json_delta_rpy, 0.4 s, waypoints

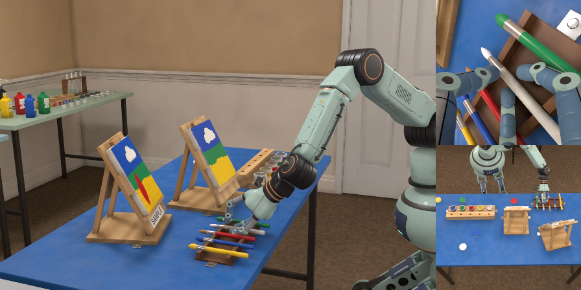R 552 317 30, 68 -18 -71, -68 18 -71, 23, tips 0 -20 146, 18 9 146, -17 9 145. Base. Camera 427 1634 608, 12 -96 -25, -99 -12 -1

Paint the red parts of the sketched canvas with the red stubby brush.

{"arm": {"position": {"x": -0.9, "y": 0.9, "z": 8.3}, "rotation": {"roll": 0.2, "pitch": -0.2, "yaw": 0.2}, "grip": 0.22, "thumb": {"thumb_x": 0.0, "thumb_y": -2.2, "thumb_z": 1.1}, "index": {"index_x": 1.5, "index_y": 1.0, "index_z": 0.2}, "middle": {"middle_x": -5.3, "middle_y": 4.6, "middle_z": 2.2}}, "base": {"forward": 0.2, "left": 0.1, "turn_left": 0.0}}
